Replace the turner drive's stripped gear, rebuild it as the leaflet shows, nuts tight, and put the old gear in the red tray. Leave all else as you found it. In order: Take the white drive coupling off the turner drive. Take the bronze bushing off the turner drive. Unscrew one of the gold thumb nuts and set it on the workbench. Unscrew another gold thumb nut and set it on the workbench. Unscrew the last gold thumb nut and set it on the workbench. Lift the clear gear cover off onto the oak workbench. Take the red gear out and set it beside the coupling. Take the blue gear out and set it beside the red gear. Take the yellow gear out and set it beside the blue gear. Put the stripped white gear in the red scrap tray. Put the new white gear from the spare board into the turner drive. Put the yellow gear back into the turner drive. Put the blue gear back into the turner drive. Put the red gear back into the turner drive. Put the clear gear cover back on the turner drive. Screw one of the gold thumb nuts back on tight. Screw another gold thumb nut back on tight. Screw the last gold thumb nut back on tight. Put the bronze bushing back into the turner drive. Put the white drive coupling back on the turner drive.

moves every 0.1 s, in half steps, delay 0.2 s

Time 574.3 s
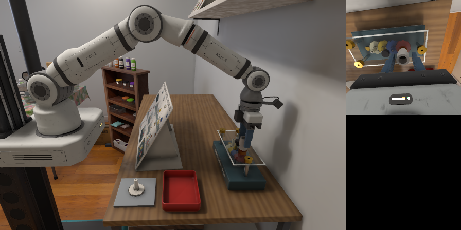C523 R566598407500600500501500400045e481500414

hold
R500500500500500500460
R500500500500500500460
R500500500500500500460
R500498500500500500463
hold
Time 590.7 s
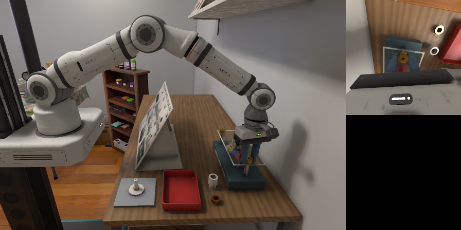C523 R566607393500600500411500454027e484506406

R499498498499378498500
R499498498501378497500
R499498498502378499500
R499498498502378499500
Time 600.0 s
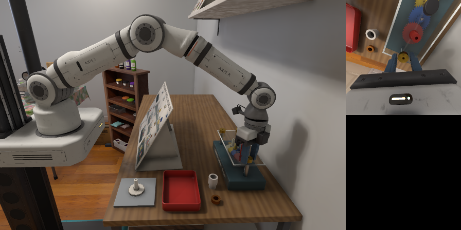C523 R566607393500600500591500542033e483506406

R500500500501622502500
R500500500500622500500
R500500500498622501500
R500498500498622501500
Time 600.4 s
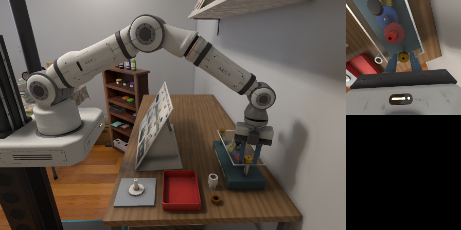C523 R566607393500600500590500456033e483506406

R500498500500622500500
R500498500500622500500
R498500501501622502500
R500500500501622502500
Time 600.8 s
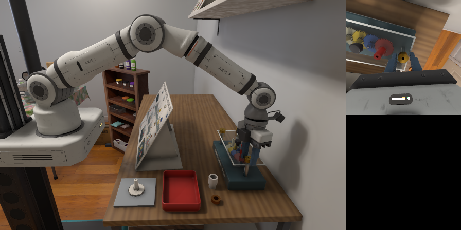C523 R566607393500600500512500401033e483506407

R500500500500622500500
R500500500498622501500
R498500501498622501500
R500500500500622500500
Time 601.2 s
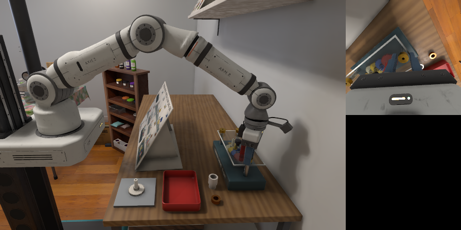C523 R566607393500600500439500421033e483506406

R500498500500622500500
R499498498500624500500
R500500500500622500500
R500500500500622500500
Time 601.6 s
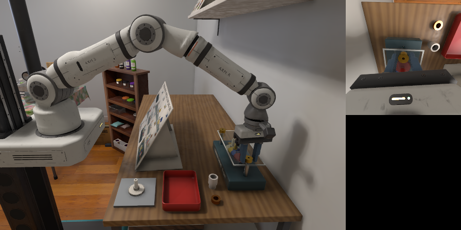C523 R566607393500600500400500497033e484506407

R498498501500622500500
R498498501498622501500
R500500500499614503500
R500500500500574500500
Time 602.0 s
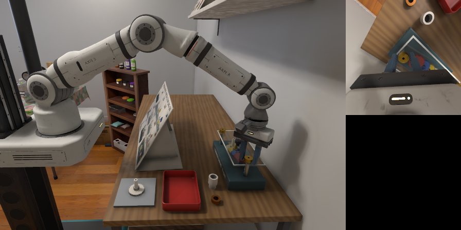C523 R566607393500600500434500575033e483506406

hold
R500498500500504500500
R500500500
hold
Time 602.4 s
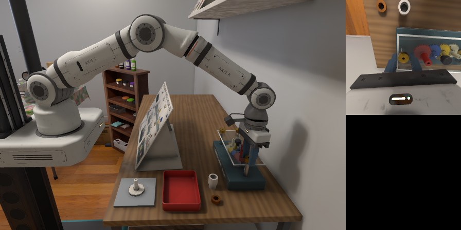C523 R566607393500600500483500599033e483506407

R499498498500500500467
hold
R500500500500498500500
R500500500500496500500
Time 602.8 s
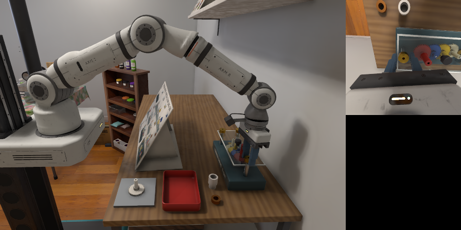C523 R566607393500600500483500599033e484506406

R500500500500486500500
R500500500499450498500
R500500500501410497500
R500500500502388499500
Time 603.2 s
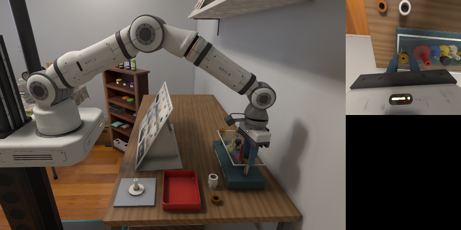C523 R566607393500600500479500598027e484506406

R500500500500380500500
R500500500502378499500
R500500500502378499500
R500500500502378499500
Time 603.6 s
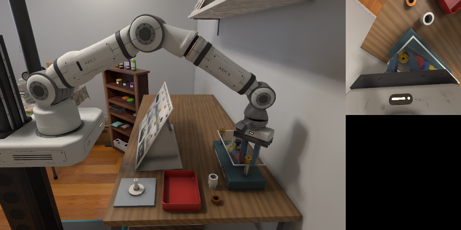C523 R566607393500600500419500558026e483506407

R500500500502378499500
R500500500502378499500
R500500500502378499500
R500500500502378499500
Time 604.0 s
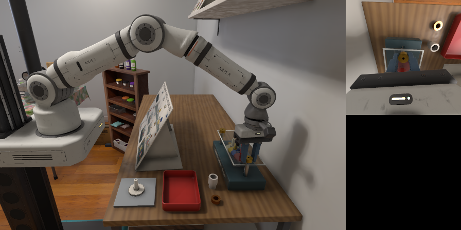C523 R566606393500600500403500474026e484506406

R500500500502378499500
R499500498501378497500
R499500498502376499500
R499500498502376499500
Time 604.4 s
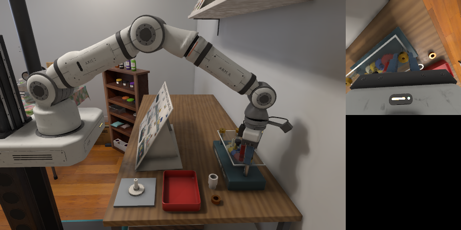C523 R566606393500600500469500405026e484506407

R499500498502378499500
R499500498502378499500
R499500498502378499500
R499500498502378499500
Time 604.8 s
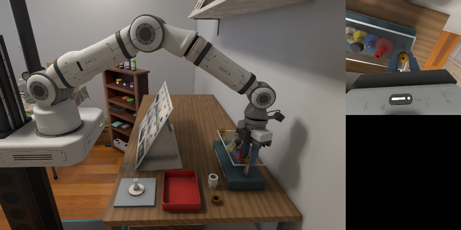C523 R566606393500600500554500416026e483506407

R499500498502378499500
R499500498502378499500
R499500498500378500500
R499500498500378500500
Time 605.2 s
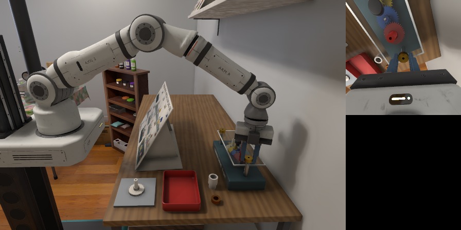C523 R566606393500600500598500478026e483506407

R499500498502378499500
R499500498502378499500
R499500498502386499500
R499500498502426499500
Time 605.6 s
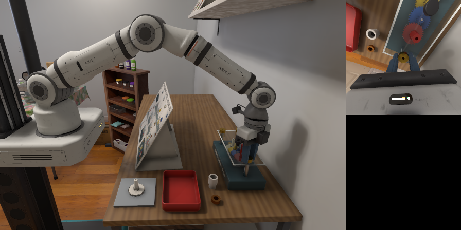C523 R566606393500600500572500570026e483506407

R499500498502470499500
hold
hold
R500500500500504500510
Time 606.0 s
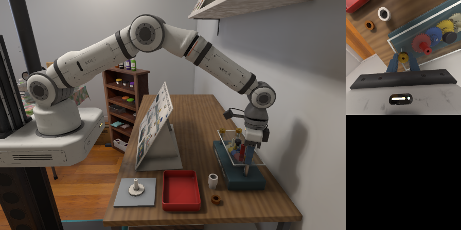C523 R566606393500600500534500594026e483506407

R500500500500512500507
R500500500502550499500
R500500500500592500500
R499498498498616501500
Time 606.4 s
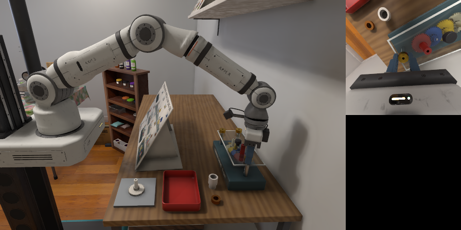C523 R566606393500600500541500591034e483506406

R500500500498622501500
R500500500500622500500
R500500500500622500500
R500498500500622500500
